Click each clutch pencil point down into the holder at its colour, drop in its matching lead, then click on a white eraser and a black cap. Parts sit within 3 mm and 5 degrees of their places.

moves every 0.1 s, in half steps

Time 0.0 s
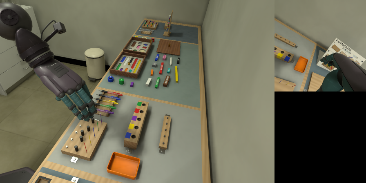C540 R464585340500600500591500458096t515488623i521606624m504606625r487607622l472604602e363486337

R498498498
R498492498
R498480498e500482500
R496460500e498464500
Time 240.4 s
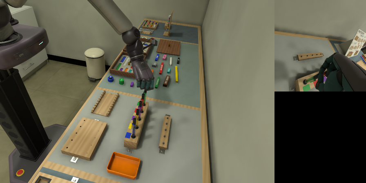C540 R519621404502600500549499413000t517540604i520550605m507544565r490542558l478541553e442505428

R492512501t502510496i501493496m500500501r500500501l501499501
R486490502t500493502i498510502m500501504r500500504l501499504
R461468510t499484502i497523503m499499509r500498508l501498507
R430444518t499480504i496523503
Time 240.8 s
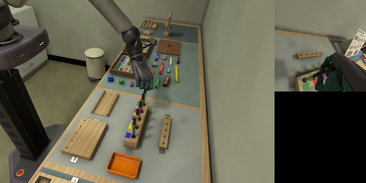C540 R517620404500600500549500413003t517534605i519560607m507544569r490542561l479540556e440503428

R398434527t499486502l500499504e429416526
R382438529t500493501m500500502r500500502e420416529
R380446529500500500500t500497499e419424527
R388452526e420434517
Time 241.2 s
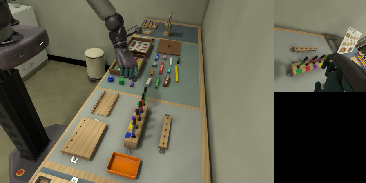C540 R498609410500600500549500413024t517520607i516574608m506544574r490541566l479539559e427488433

R407460520e430448510
R430472516
R457484509
hold
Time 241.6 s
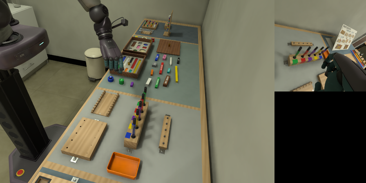C540 R485604413500600500549500413024t517519606i516574608m506544574r490541566l479539560e416481435

hold
hold
R498498498
hold
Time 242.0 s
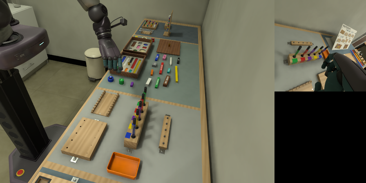C540 R484604413500600500549500413024t517519606i516574608m506544574r490541566l479539560e416480434

hold
hold
hold
hold
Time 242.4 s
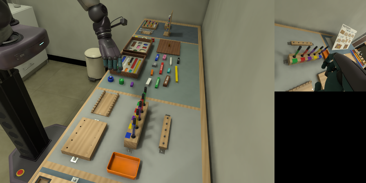C540 R484604413500600500549500413024t517519606i516574608m506544574r490541566l479539560e416480434

hold
hold
hold
hold
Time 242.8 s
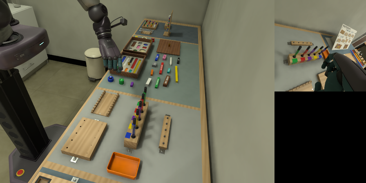C540 R484604413500600500549500413024t517519606i516574608m506544574r490541566l479539560e416480434

done
